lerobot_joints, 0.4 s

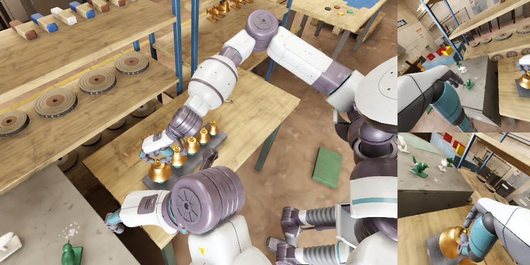R joints 134 21 -113 102 -116 56 -102, 753 102 178, 0 0 -100, 96 29 0, 6, tips 24 39 133, 26 77 135, 9 54 92. L joints 106 75 -43 123 75 -102 54, 594 398 437, 0 -1 -100, -97 -24 0, 119, tips 21 14 152, 30 -130 154, 6 -130 154. Torso joints 438. Base. Camera 445 544 992, 20 -61 -77, -94 -34 3
{"right_j1.pos": 134.4, "right_j2.pos": 20.7, "right_j3.pos": -113.3, "right_j4.pos": 102.4, "right_j5.pos": -115.6, "right_j6.pos": 56.1, "right_j7.pos": -102.5, "right_grip.pos": 5, "right_thumb_x.pos": 24.1, "right_thumb_y.pos": 38.7, "right_thumb_z.pos": 133.3, "right_index_x.pos": 26.3, "right_index_y.pos": 76.6, "right_index_z.pos": 135.3, "right_middle_x.pos": 8.7, "right_middle_y.pos": 54.0, "right_middle_z.pos": 92.4, "left_j1.pos": 106.5, "left_j2.pos": 74.6, "left_j3.pos": -43.0, "left_j4.pos": 123.0, "left_j5.pos": 75.0, "left_j6.pos": -102.3, "left_j7.pos": 53.6, "left_grip.pos": 100, "left_thumb_x.pos": 21.5, "left_thumb_y.pos": 13.7, "left_thumb_z.pos": 151.9, "left_index_x.pos": 29.9, "left_index_y.pos": -129.6, "left_index_z.pos": 153.6, "left_middle_x.pos": 5.8, "left_middle_y.pos": -130.1, "left_middle_z.pos": 154.5, "t1.pos": 437.5, "forward.pos": 0.0, "left.pos": 0.0, "turn_left.pos": 0.0}

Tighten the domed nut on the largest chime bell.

{"right_j1.pos": 134.4, "right_j2.pos": 20.2, "right_j3.pos": -113.3, "right_j4.pos": 102.1, "right_j5.pos": -115.8, "right_j6.pos": 57.4, "right_j7.pos": -100.4, "right_grip.pos": 0, "right_thumb_x.pos": 24.1, "right_thumb_y.pos": 42.9, "right_thumb_z.pos": 133.3, "right_index_x.pos": 27.0, "right_index_y.pos": 68.8, "right_index_z.pos": 135.3, "right_middle_x.pos": 8.8, "right_middle_y.pos": 54.1, "right_middle_z.pos": 92.4, "left_j1.pos": 106.5, "left_j2.pos": 74.6, "left_j3.pos": -43.0, "left_j4.pos": 123.0, "left_j5.pos": 75.0, "left_j6.pos": -102.3, "left_j7.pos": 53.6, "left_grip.pos": 100, "left_thumb_x.pos": 21.5, "left_thumb_y.pos": 13.7, "left_thumb_z.pos": 151.9, "left_index_x.pos": 29.9, "left_index_y.pos": -129.6, "left_index_z.pos": 153.6, "left_middle_x.pos": 5.8, "left_middle_y.pos": -130.1, "left_middle_z.pos": 154.5, "t1.pos": 437.5, "forward.pos": 0.0, "left.pos": 0.0, "turn_left.pos": 0.0}
